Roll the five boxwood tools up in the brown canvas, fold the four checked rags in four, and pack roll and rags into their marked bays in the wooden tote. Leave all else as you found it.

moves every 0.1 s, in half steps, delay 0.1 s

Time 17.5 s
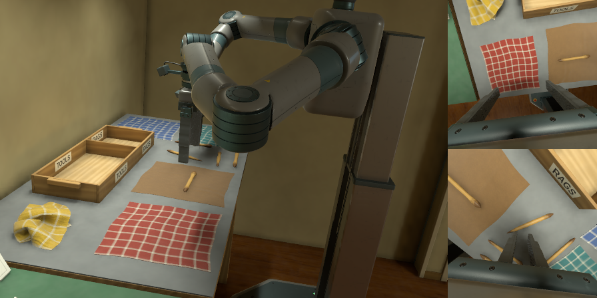C520 R485637638500600500452500588029e514525705 L488598507500600500513500599128e515549429

R499500615500554500500
R499500615500552500500e581516566
R500500613501552499500e581522560
R499500612503552500500e576520553
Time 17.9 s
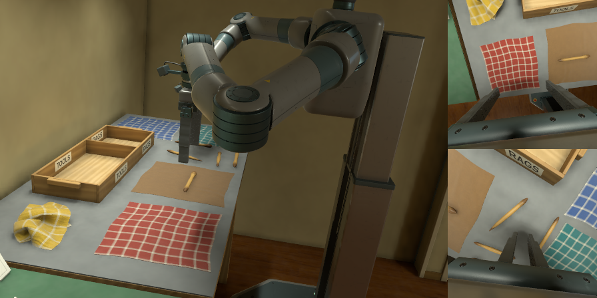C520 R485638657500600499481501598029e526525716 L488598507500600500513500599128e515549429

R498506603501550501500e563514541
R499520591501546501500e547512529
R502542568500532500500e527520515
R500560547e503526500
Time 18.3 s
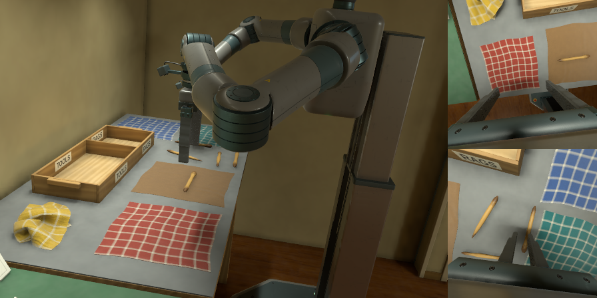C520 R484639673500600500507500600029e537528723 L488598507500600500513500599128e515549429

R502572527e491538492
R502568513e484534488
R502548504e486526489
Re488514492
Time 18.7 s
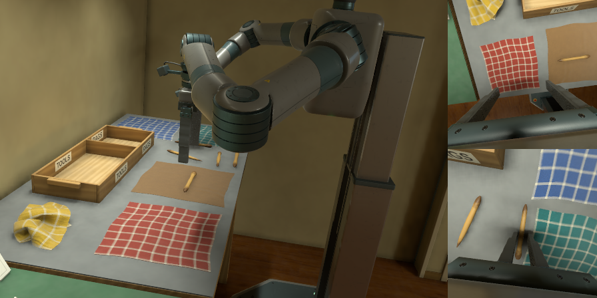C520 R484649677501600500512500599029e537532723 L488598507500600500513500599128e515549429

hold
hold
hold
hold
R503500500500500500471
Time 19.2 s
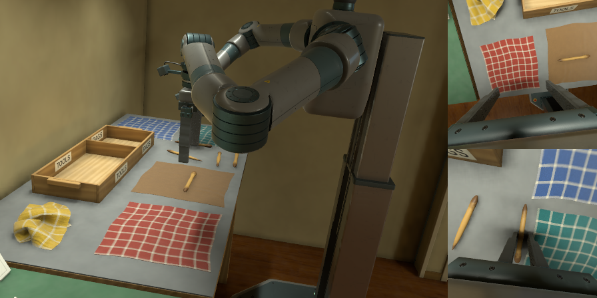C520 R484652677500600500512500599029e536534722 L488598507500600500513500599128e515550429

hold
hold
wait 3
R501470499
R503442494
